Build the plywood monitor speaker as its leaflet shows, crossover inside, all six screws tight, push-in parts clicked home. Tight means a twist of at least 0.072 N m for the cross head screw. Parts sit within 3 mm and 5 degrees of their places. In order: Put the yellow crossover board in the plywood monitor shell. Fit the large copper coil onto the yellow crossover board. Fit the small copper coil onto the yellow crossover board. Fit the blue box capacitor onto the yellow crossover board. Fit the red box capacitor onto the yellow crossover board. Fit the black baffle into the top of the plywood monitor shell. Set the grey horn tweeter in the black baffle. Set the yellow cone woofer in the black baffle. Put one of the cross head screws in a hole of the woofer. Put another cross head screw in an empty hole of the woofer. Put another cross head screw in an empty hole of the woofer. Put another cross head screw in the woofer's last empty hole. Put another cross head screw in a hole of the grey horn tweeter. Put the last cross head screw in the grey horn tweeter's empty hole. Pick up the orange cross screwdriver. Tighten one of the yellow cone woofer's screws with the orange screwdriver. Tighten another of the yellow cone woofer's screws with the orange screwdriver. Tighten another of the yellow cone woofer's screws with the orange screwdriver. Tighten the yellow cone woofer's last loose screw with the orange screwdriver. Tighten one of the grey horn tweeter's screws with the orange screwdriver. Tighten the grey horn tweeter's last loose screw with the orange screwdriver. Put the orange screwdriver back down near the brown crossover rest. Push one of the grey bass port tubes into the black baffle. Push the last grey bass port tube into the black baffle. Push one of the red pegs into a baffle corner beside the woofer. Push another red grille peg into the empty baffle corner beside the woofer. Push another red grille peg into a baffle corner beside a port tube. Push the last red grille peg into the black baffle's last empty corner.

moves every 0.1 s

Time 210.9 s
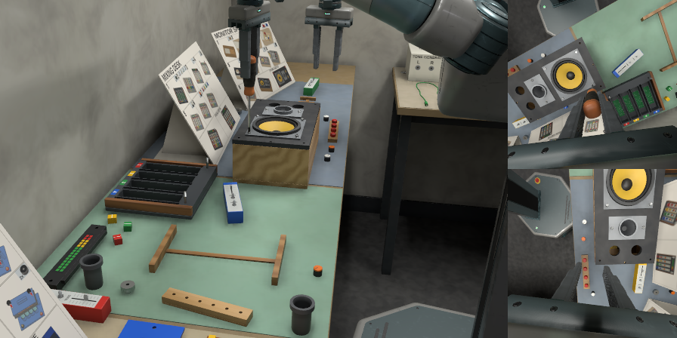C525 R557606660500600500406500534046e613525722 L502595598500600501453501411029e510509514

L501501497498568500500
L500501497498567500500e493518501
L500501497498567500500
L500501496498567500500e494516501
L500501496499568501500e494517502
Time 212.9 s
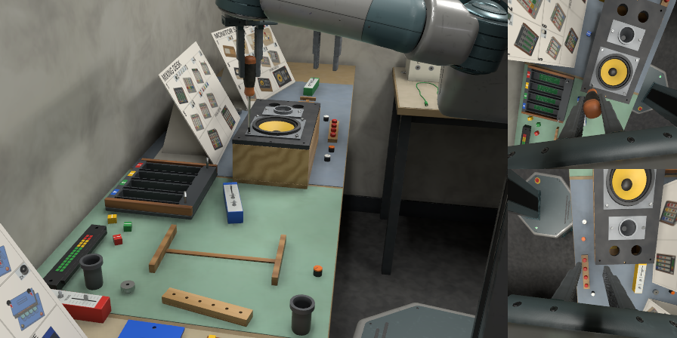C525 R557606660499600500406500534046e613526722 L502595598500600500598500519029e503531512

hold
hold
hold
L500489498
L500479498500496500500
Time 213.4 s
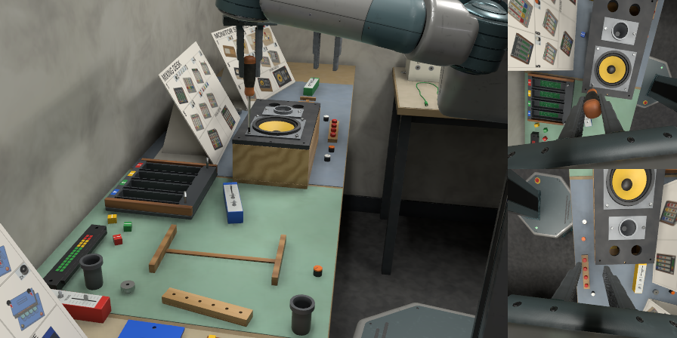C525 R557606660500600500406500534046e613526722 L502595598500600500599500512029e503531513

L500478498500478500500
L501486499500457500500e503486501
L502496499500441500500e503487501
L501498499500435501500e503487501
L501499499500434500500
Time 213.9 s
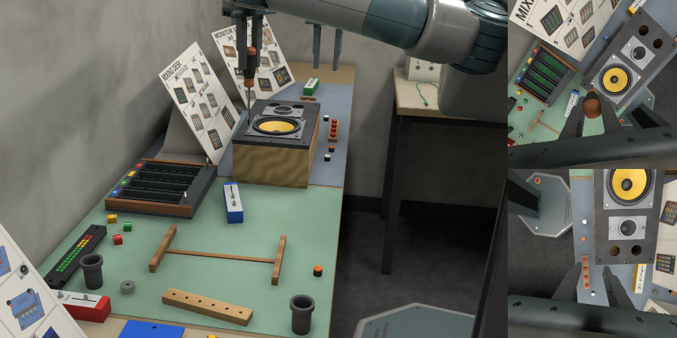C525 R557606660500600500406500534046e613525722 L502590598500600500574500567029e504525513

L501499499500434500500e503489501
L501499498500433500500
L501499499500433501500
L501498498500433500500e504488501
L501498499500434500500
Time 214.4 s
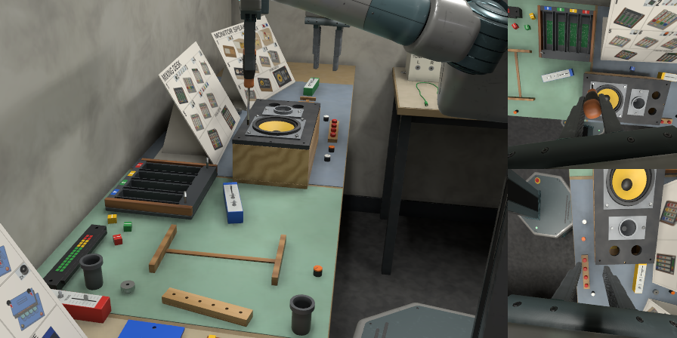C525 R557606660500600500406500534046e613525722 L502590598500600500484500599029e506520513

L500499498500433500500e505486502
L501499499500433500500
L501499499500433500500e505485503
L501498499500434500500
L501498499500434500500e506484504
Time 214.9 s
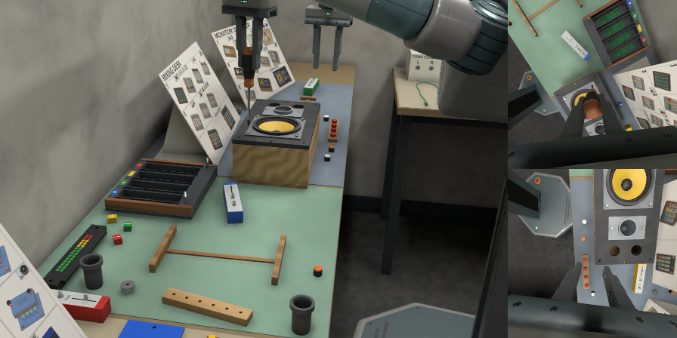C525 R557606660500600500406500534046e613525722 L502590598500600500408500540029e508513513

L501499499500434500500
L501499498500433500500e507484504
L501499498500433500500
L500498498500433500500e509482505
L501499499500433500500
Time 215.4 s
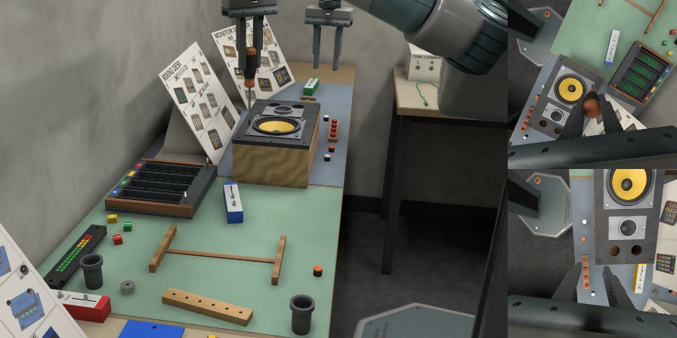C525 R557606660500600500406500534046e613525722 L502590598500600500417500444029e511506514

L501499499500433500500
L501499499500434501500e510482508
L501498498500434500500
L500498499500434500500e513479510
L501498499500433500500
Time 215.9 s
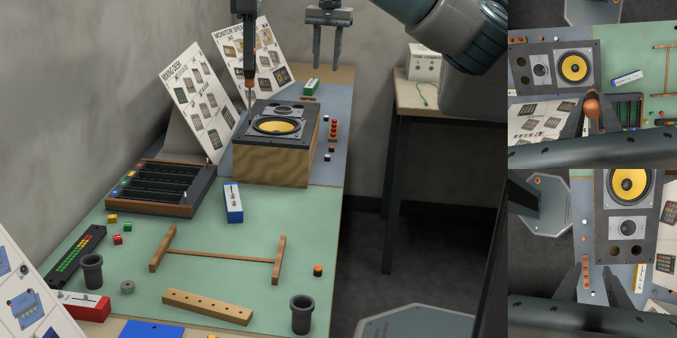C525 R557606660500600500406500534046e613525722 L502590598500600500502500400029e516498517

L501499499500433500500
L501499498500433501500e515479512
L501499498500434501500
L500498498500434501500e519477516
L501499499501435500500
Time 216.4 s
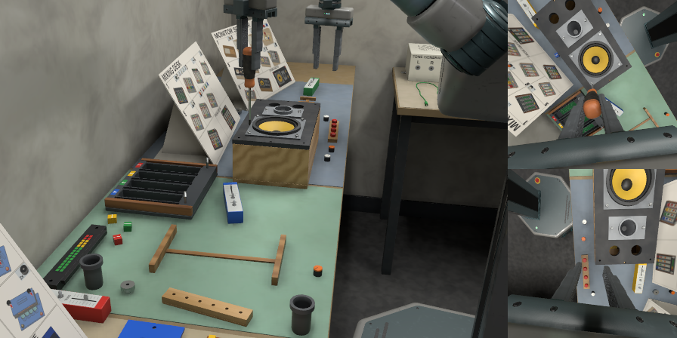C525 R557606660500600500406500534046e613525722 L502590598500600499585500448029e523488522

L500498499501440500500
L501499499501447500500e517484516
L501499498500455500500e525479525
L501499498500470500500
hold
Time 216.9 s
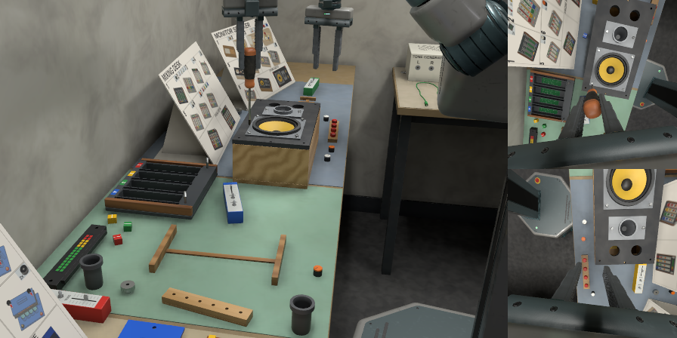C525 R557606660500600500406500534046e613525722 L502590598501600500598499521029e532479530

hold
hold
L500499498
hold
hold
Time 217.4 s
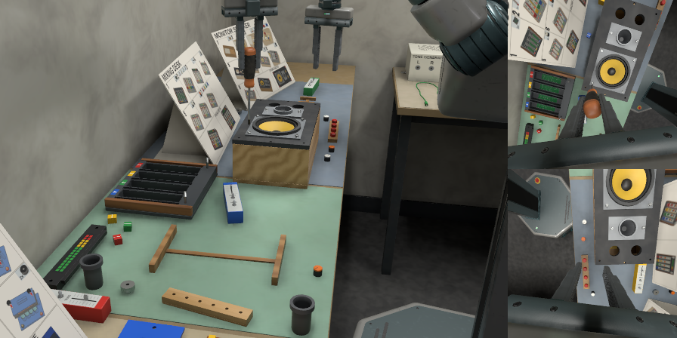C525 R556606660500600500406500534046e613525722 L502590598500600500597499524029e533478531

hold
L501499499
L501499499
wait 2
L501507498e500503508
L501515498
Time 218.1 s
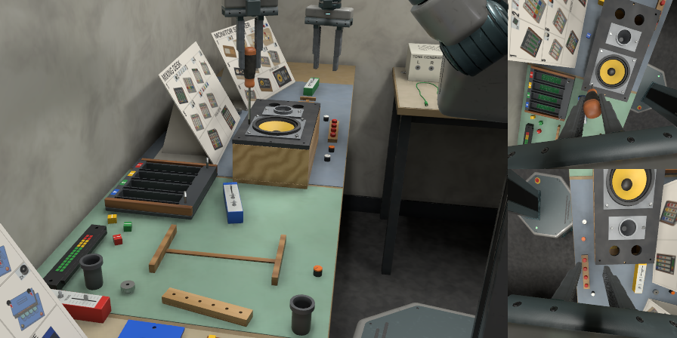C525 R557606660500600500406500534046e613525722 L502590598500600500597500524029e533478531

L501517497
L501513498
L500507499
L500503499500503501500
L501501499500521500500e484514491
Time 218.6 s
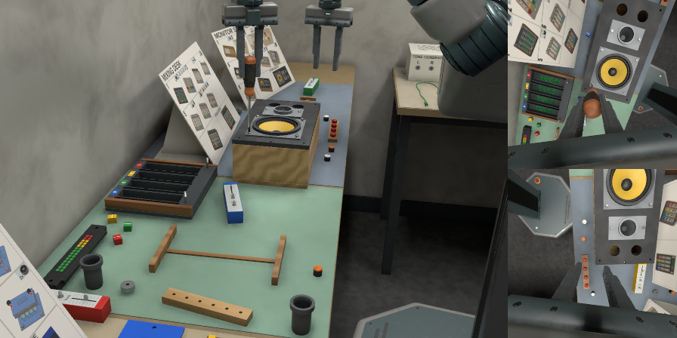C525 R557606660500600500406500534046e613525722 L502595598500600500597500524029e532480533

L501501499500542500500e472524479
L500501499500558499500e462536470
L500501498501563499500
L500501498501564499500e463545471
L500501498501565499500
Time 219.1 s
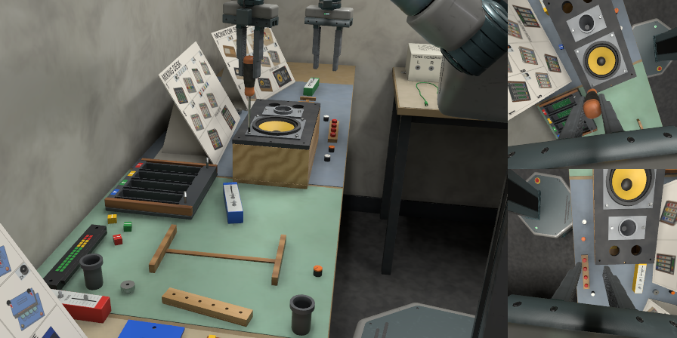C525 R556606660500600500406500534046e613525722 L502595598499600499591500458029e521491523

L500501498500565499500
L500501498500565499500e481529488
L501501498500564499500
L501501498500565499500e487523494
L501501498499565499500
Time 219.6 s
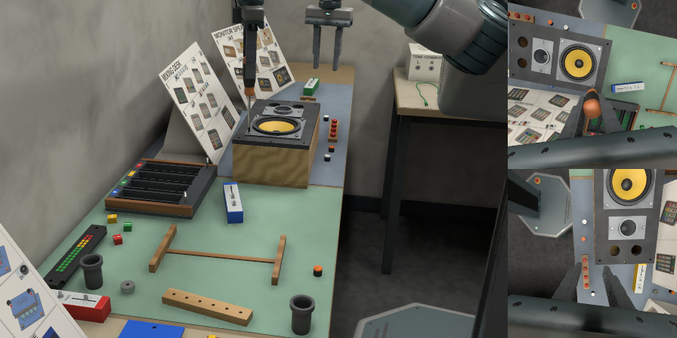C525 R557606660499600500406500534046e613525722 L502595598499600500507500400029e513503517

L501501498499565499500
L501501497499565499500e490522497
L501501497499565499500
L501501497499565500500
L501501497499564500500e493518500
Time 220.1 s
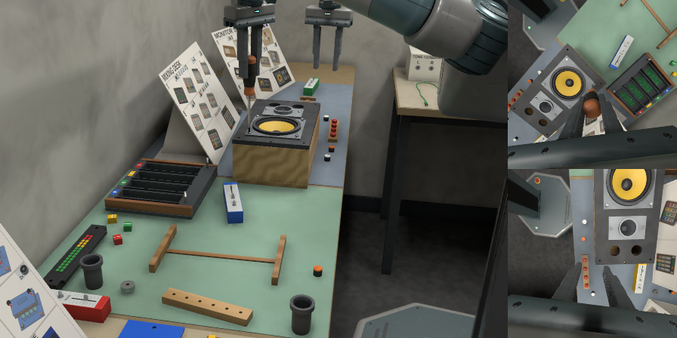C525 R557606660499600500406500534046e613525722 L502595598500600501428500431029e509511514

L501501497499564500500
L501501497499565500500
L501501497499565501500e494516502
L500501497499565501500
L500501497499565501500
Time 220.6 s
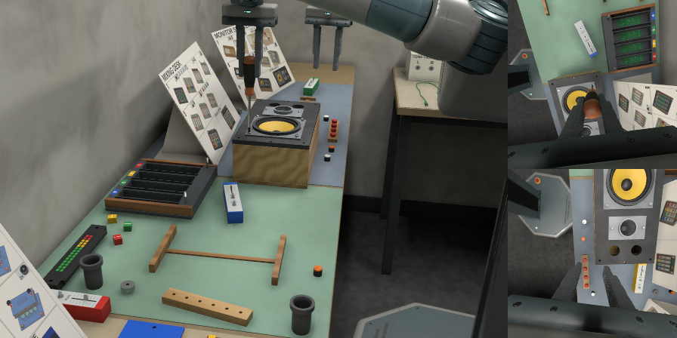C525 R557606660499600500406500534046e613525722 L502595598500600501404500529029e507518513

L500501497499561501500e496513503
L500501497499544501500
hold
hold
hold
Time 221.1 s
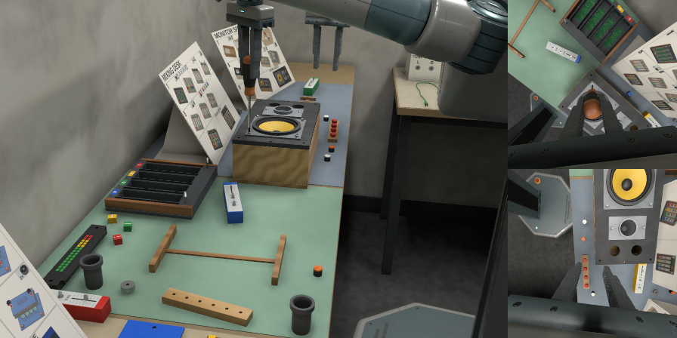C525 R557606660500600500406500534046e613525722 L502595598501600501435500576029e506521512

hold
L499500497499498501500
L500497497499495501500
L501488497499490501500
L503479497499484501500
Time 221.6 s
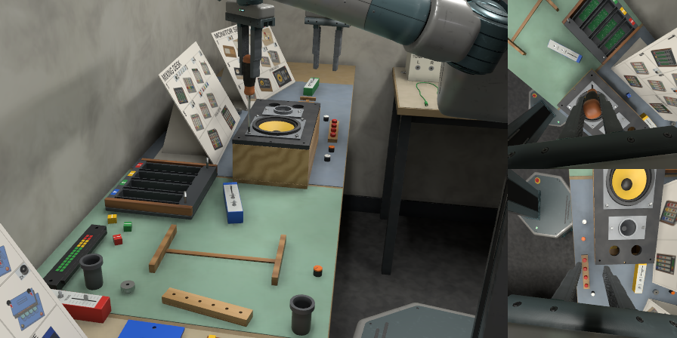C525 R556606660500600500406500534046e613525722 L502595598501600501432500573029e506521512

L509476496499470501500
L514481496500454500500e508478501
L518488496500442500500e509477501
L519493495500435499500e510475501
L520496495500433499500
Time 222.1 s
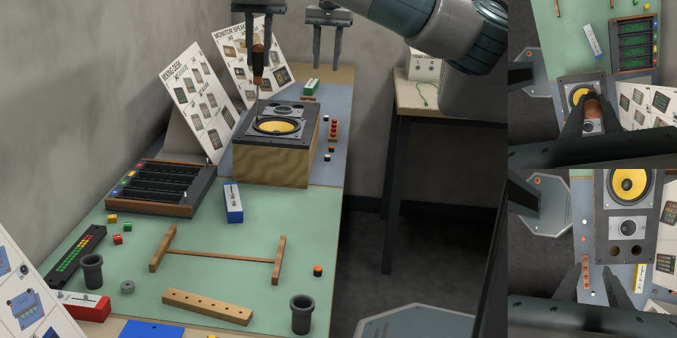C525 R557606660500600500406500534046e613525722 L507588597500600500401499515029e509511512

L520498495500432499500
L520499495500432500500e510478502
L521499495500432500500e512476503
L521499495500432500500e514474504
L520499495500432500500e515474504
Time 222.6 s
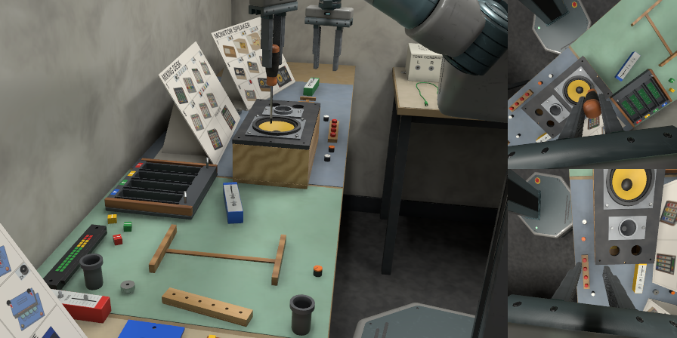C525 R557606660500600500406500534046e613525722 L516588595500600500436500424029e515500513

L520499495500432500500e517473505
L520499495501431500500e518473507
L520500495501431500500e520471508
L520500495501432500500e523470509
L520500495500432499500e526469512
